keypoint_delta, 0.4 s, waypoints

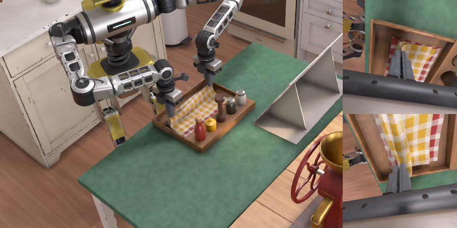R -155 1250 1401, 1 100 0, 72 -1 -70, 2. L 3 1250 1564, 0 100 0, 72 0 -69, 2. Base. Camera 1320, -8 67 74, 99 12 0

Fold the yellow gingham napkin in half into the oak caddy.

R480537520502500496495500502 L480537520503500498497500504 B500500500
